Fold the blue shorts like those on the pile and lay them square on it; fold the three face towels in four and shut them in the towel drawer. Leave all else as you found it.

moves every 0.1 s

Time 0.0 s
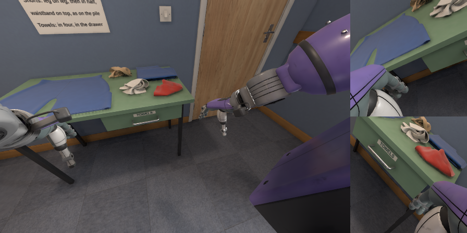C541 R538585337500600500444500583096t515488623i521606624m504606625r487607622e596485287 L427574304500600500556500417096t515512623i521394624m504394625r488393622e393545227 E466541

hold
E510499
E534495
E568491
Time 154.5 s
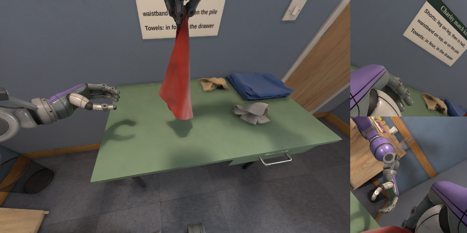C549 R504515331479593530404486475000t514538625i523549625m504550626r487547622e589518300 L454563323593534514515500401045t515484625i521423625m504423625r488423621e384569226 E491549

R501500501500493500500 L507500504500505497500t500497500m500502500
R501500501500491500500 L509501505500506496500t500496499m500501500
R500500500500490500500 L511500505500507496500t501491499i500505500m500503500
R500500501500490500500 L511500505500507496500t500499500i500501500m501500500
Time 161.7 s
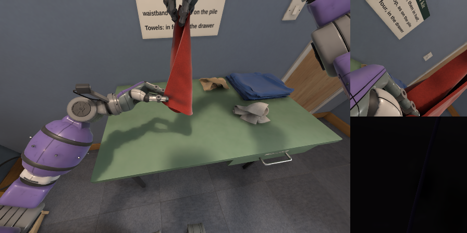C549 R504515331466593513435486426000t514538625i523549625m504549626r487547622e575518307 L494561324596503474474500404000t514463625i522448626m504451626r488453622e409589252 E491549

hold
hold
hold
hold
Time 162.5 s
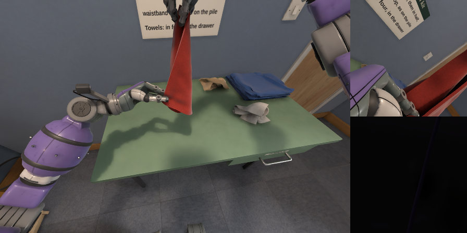C549 R504515331466593513435486426000t514538625i523549625m504549626r487547622e575518307 L494561324596503474474500404000t514463625i522448626m504451626r488453622e409589252 E491549

R500500500500503499500 L498499500500499502500
R500501499499508499500 L495497499501498504500
R501502499498512498500 L492496499502498506500
R501503499498515497500 L490495498502497507500
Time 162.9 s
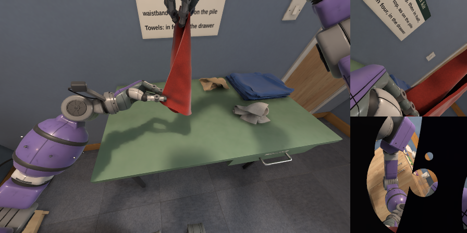C549 R505516331469594515427487433000t514538625i523549625m504549626r487547622e577519306 L492560324597509476476500403000t514463625i522448626m504451626r488453622e406587252 E491549

R501503499498517497500 L489495498502496507500
R501503499498517497500e516497492 L490494498502497507500
R502504499498517498500 L490494499502497508500
R502504500498517498500 L490494499502497508500
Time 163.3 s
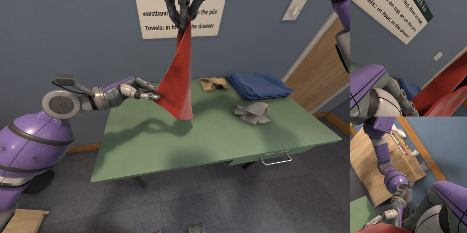C549 R505517331478596519412489455000t514538625i523548625m504549626r487547622e584518303 L487558324596520481481501402000t514463625i522448626m504451626r488453622e400582251 E491549

R501505500497517498500 L490494499502496508500
R501504499497517498500 L490494499502496508500
R502504499497517498500 L490494498502497508500
R502504500497517499500 L491493498502497508500
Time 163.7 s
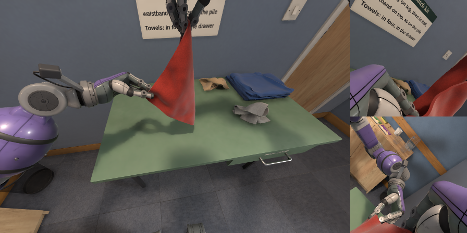C549 R506519331486597519403490480000t514538625i523548625m504550626r487547622e588517301 L482556324594532488486502401000t514463625i522448626m504451626r488453622e395576250 E491549

R502505500497517499500 L491493499502497508500
R502505500497517499500e509495493 L491493499502497508500
R501505500498517500500e510494492 L492493498502497508500
R502505499498517501500 L493493498502497508500
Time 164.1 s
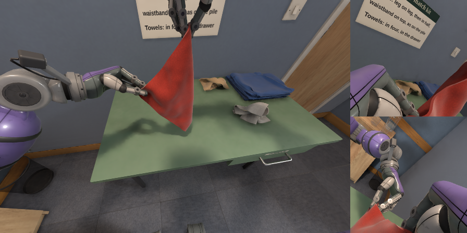C549 R507522331492598518401491506000t513538625i523548625m504550626r487547622e592515298 L479553323590544493491504400000t514463625i522448626m504451626r488453622e392570250 E491549

R502505499497517502500 L492493499502497508500
R502506500497517502500 L492493499502497508500
R502506500498517502500 L493493499501497508500
R502506500498517503500 L493493499501497508500
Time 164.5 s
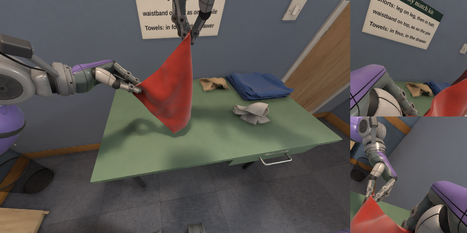C549 R508524331494598516406489532000t513538625i523548625m504550626r487547622e595515295 L475551323584554499495505400000t514463625i522448626m504451626r488453622e389565251 E491549

R503506500497517503500 L494493499501497509500
R503506500497517503500 L494493499501497509500
R502506500497517503500 L494492499501496508500
R502507500497517503500 L493491499501496508500
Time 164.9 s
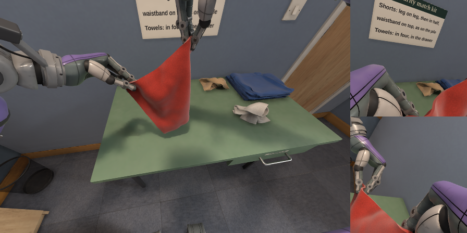C549 R509527330493599513418487555000t513538625i523548625m504550626r487547622e598515293 L472548323576565504499507400000t514463625i522448626m504451626r488453622e388560253 E491549

R503507500497517503500e502495496 L494491500501496508500
R503507500497517503500m501492496 L494492500500496508500
R502507500497517503500 L495492499500497508500
R502508500497517503500 L495492499500497508500
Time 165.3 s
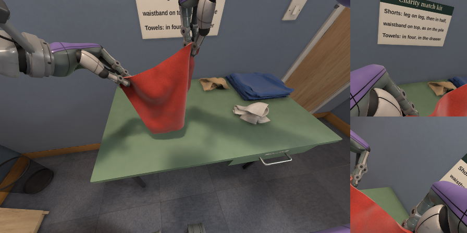C549 R510530330491599511435486575000t513538625i523548625m505550626r487547622e599514292 L469545323568573509504508400000t514463625i522448626m504451626r488453622e387555256 E491549

R502507499497517503500 L495491499500496508500
R503507499497517503500 L495491500500496508500
R502508500497517503500 L496492500499496508500
R502508500496517504500 L496492500499496508500
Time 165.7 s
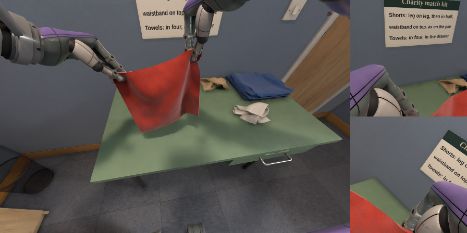C549 R511533330489599509458487590000t513538625i523548625m505550627r487547622e598513293 L466541323558581512509508401000t514463625i522448626m504451626r488453622e388550260 E491549

R503508500496517504500 L496491500499496509500
R503508500497516503500e498496501 L496491499499496508500
R502507500497513502500 L497492499500497506500
R501504500498509502500 L498495500500498505500
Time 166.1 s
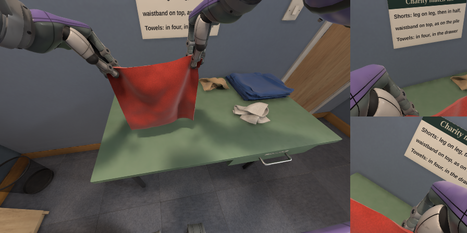C549 R512537330486599507480490598000t513538625i523548625m505550627r487547622e597512293 L464538322547587514514509401000t514463625i522448626m504451626r488453622e390545265 E491549

R500503500499505501500
R500501500 L500499500
Rt504521492 Li498513495
hold
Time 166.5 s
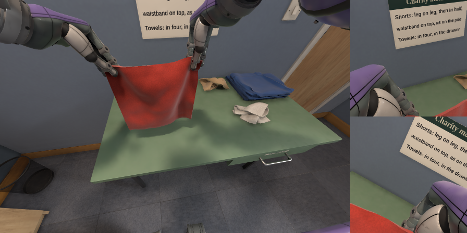C549 R512538330485599507485491598000t513538625i523548625m505550627r487547622e596512294 L464538323545588515515509401000t514463625i521448626m504451626r488453622e391543266 E491549

hold
Li499513495
hold
hold
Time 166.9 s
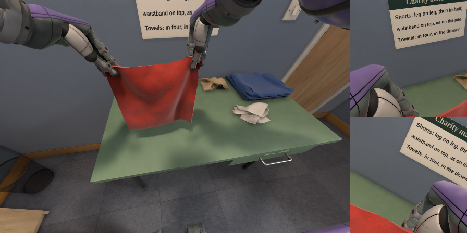C549 R512538330485599507485491598000t513538625i523548625m505550627r487547622e596512294 L464538323545588515515509401000t514463625i521449626m504451626r488453622e391543266 E491549

hold
hold
hold
hold
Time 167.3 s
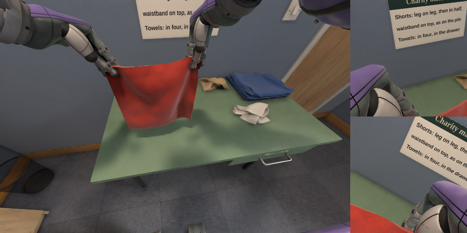C549 R512538330485599507485491598000t513538625i523548625m505550627r487547622e596512294 L464538323545588515515509401000t514463625i521449626m504451626r488453622e391543266 E491549

hold
hold
hold
hold
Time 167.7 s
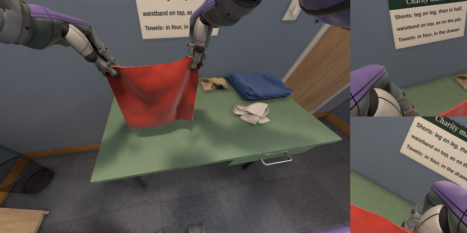C549 R512538330485599507485491598000t513538625i523548625m505550627r487547622e596512294 L464538323545588515515509401000t514463625i521449626m504451626r488453622e391543266 E491549

hold
hold
hold
hold
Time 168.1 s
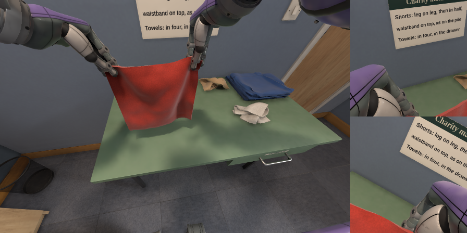C549 R512538330485599507485491598000t513538625i523548625m505550627r487547622e596512294 L464538323545588515515509401000t514463625i521449626m504451626r488453622e391543266 E491549

hold
hold
hold
hold
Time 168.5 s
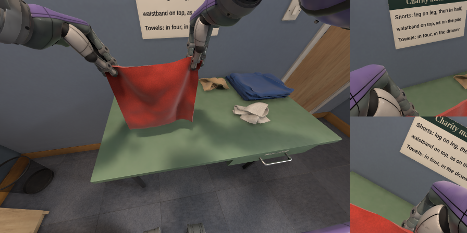C549 R512538330485599507485491598000t513538625i523548625m505550627r487547622e596512294 L464538323545588515515509401000t514463625i521449626m504451626r488453622e391543266 E491549

hold
hold
hold
B498500500
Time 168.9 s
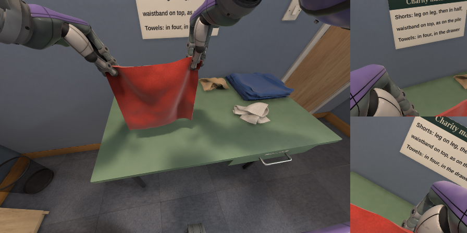C549 R512538330485599507485491598000t513538625i523548625m505550627r487547622e596512294 L464538323545588515515509401000t514463625i521449626m504451626r488453622e391543266 E491549

B489500501
B474500502
B462500502
B458500502
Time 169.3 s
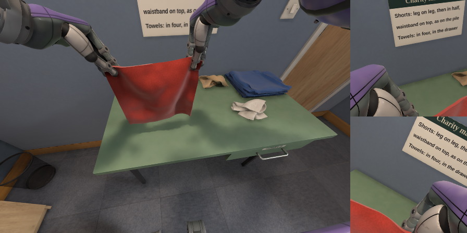C549 R512538330485599506485492598000t513538625i523548625m505550627r487547622e596512293 L464538322545588514515508401000t514463625i521449626m504451626r488453622e391543266 E491549

B463499502
L500501502500499500500 B478499502
L500502504
hold
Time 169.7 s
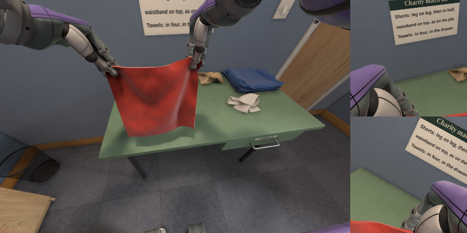C549 R512537330485599507485491598000t513538625i523548625m505550627r487547622e596512295 L464537323545588516516509402000t514463625i521449626m504451626r488453622e390544267 E491549

hold
hold
hold
hold
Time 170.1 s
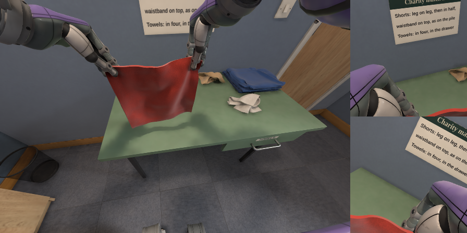C549 R512537330485599507485491598000t513538625i523548625m505550627r487547622e596512294 L464538323545588515515509402000t514463625i521449626m504451626r488453622e391544266 E491549

hold
hold
hold
hold
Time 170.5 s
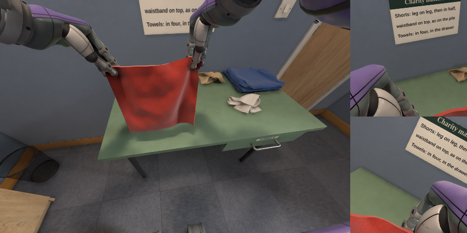C549 R512538330485599507485491598000t513538625i523548625m505550627r487547622e596512294 L464538323545588515515509402000t514463625i521449626m504451626r488453622e391543266 E491549

hold
hold
R501502497 L501502497
R502505493 L501504493500500501500
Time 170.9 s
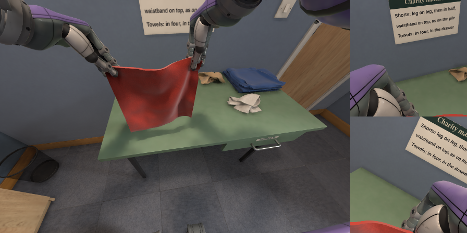C549 R513538330485599507485491598000t513538625i523548625m505550627r487547622e597512293 L464538322545588515515509402000t514463625i521449626m504451626r488453622e391544266 E491549

R503509489499500500500 L501506489499500501500
R503512486 L502509487498500501500
R504513486498501500500 L502511486498500502500
R504514487 L502512487498501502500
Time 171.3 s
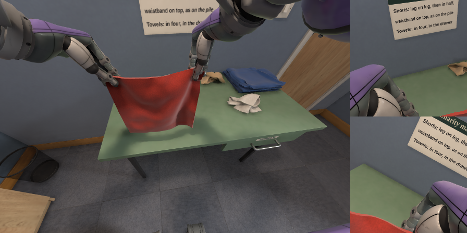C549 R514543324485599505485493599000t513538625i523548625m505550627r487547622e599514292 L465542317543589513515507401000t514463625i521449626m504451626r488453622e389544264 E491549

R503515489498500499500 L502513490497501501500
R502517490497500499500 L502514491497500501500
R502518492497500500500 L501515492497500501500
R502519494497500500500 L501517494497500501500
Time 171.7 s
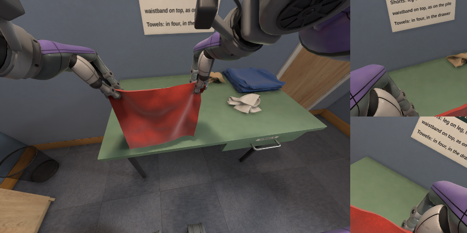C549 R515550320485599502485496599000t513538625i523548625m505550627r487547622e600517292 L465548312542590510515504401000t514463625i521449626m504451626r488453622e388546262 E491549

R501519496496501499500 L501518497496501500500
R500519499496501499500 L500518499496501500500
R500520502496500499500e501506501 L499518502496500499500
R500519505496500499500e501505501 L499519504496500499500
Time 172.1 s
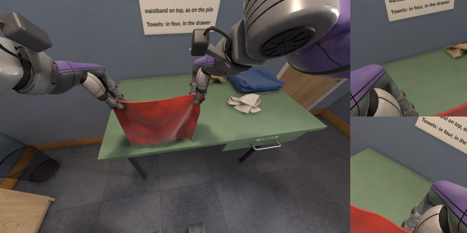C549 R515558319487599496486502599000t513538625i523548625m505550627r487547622e601521292 L465556312542591504514498401000t514463625i521449626m504451626r488453622e388550260 E491549

R499518508496500500500 L499519507496500500500
R498517510497500500500 L498518510497500500500
R498515512498500500500 L498514513498500499500
R498514514498500500500 L498513514498500499500
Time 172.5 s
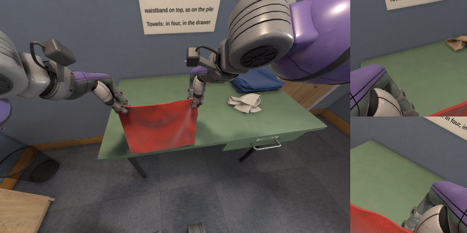C549 R515566323487599491486507599000t513538625i523548625m505550627r487547622e600524294 L465563315543590500514493401000t514463625i521449626m504451626r488453622e388553259 E491549

R498512515 L498513515498499500500
R498513515499500500500 L498513515
R498514515 L498514515500500500500
R498514514 L497514514
